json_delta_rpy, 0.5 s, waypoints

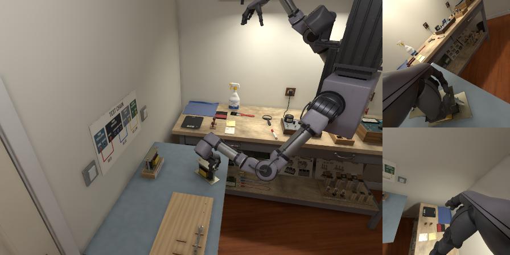R 555 -37 1726, 0 0 -100, 100 0 0, 96, tips 15 -12 123, 26 105 124, 5 106 125, -16 106 122, -40 102 103. L 463 396 991, 1 1 -100, -12 99 1, 0, tips 15 -35 108, 21 -54 110, 5 -45 63, -12 -43 56, -28 -40 52. Base. Camera -133 1225 1857, 59 -63 -50, -74 -67 -2

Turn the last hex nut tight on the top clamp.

{"right": {"position": {"x": -0.1, "y": -0.1, "z": 0.0}}, "left": {"position": {"x": 0.3, "y": -1.6, "z": 0.2}, "rotation": {"roll": -0.4, "pitch": 0.4, "yaw": -6.8}, "thumb": {"thumb_x": 2.5, "thumb_y": -12.0, "thumb_z": -5.2}, "index": {"index_x": -1.0, "index_y": 10.0, "index_z": -6.1}, "middle": {"middle_x": 0.0, "middle_y": 0.1, "middle_z": -0.5}, "ring": {"ring_x": 0.1, "ring_y": -0.2, "ring_z": -0.5}, "little": {"little_x": 0.4, "little_y": 0.6, "little_z": 0.5}}, "base": {"forward": -0.1, "left": 0.2, "turn_left": 0.0}}
